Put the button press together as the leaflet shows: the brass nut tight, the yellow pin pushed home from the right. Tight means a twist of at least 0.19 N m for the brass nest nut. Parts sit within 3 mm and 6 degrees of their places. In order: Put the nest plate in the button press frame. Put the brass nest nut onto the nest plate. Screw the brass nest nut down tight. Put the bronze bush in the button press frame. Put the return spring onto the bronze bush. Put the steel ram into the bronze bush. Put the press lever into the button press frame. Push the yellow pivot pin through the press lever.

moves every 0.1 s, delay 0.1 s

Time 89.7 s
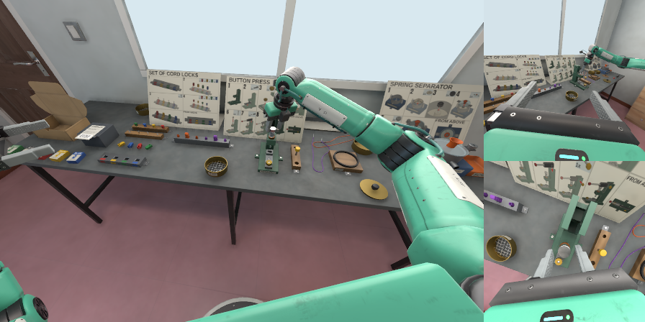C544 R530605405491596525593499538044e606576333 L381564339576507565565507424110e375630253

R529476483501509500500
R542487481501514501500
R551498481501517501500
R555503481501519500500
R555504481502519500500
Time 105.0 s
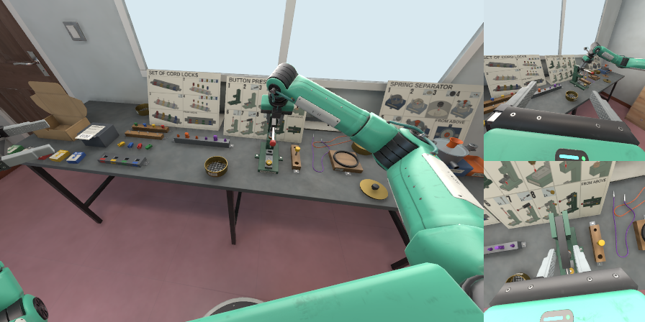C544 R530597407506590543599499487036e603575335 L381564339576506565565507424110e375630253

R524474489494495501500
R539489494491493501503
R547508497490492501500
R545522497489492501500
R540533497489492501500
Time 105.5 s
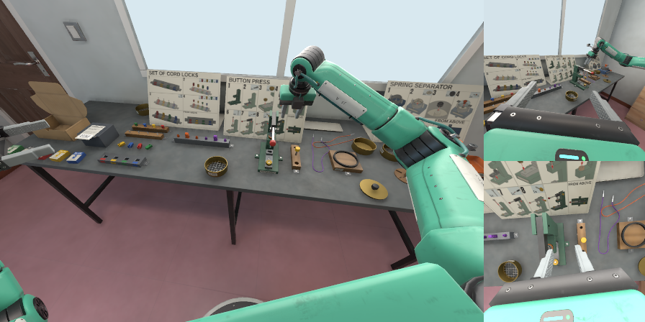C544 R546592404501595532600500497043e612571331 L381564339576506565565507424110e375630253

R534539497490492500500
R526543498491492500500
R519543498493494500500
R512536499496497500500
R505525500
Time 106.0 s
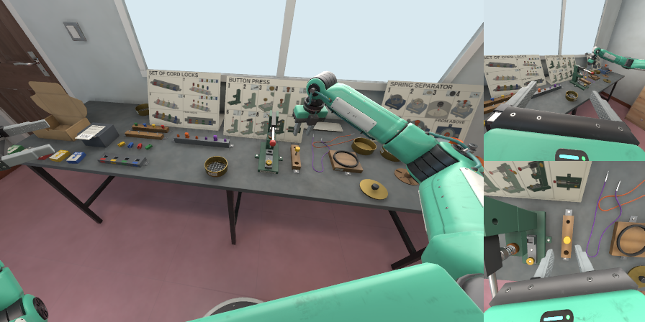C544 R561615403498599515599501510043e620579323 L381564339576507565565507424110e375630253

R500515500
R499509499
R500505499
hold
R500500499
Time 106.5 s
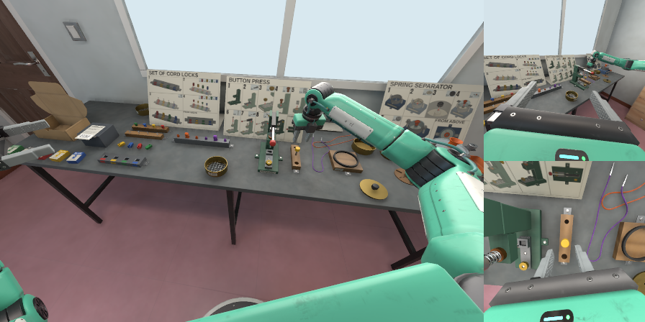C544 R561620403498599515599501510043e621581323 L381564339576507565565507424110e375630253

hold
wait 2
R500508500500499499500
R500518501499499499500
R500524502
R501524502
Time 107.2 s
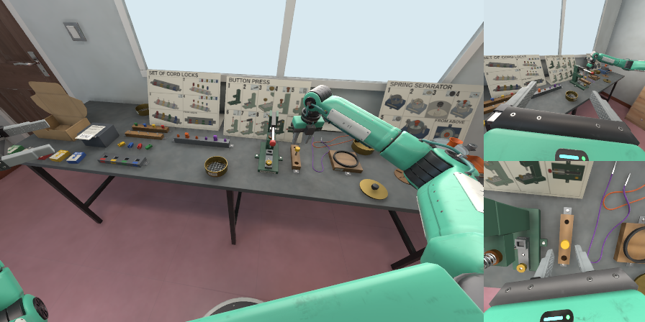C544 R561624404499599515599500511043e620582323 L381564339576507565565507424110e375630253

R501519501
R501513500
R500507499
R500503499
hold
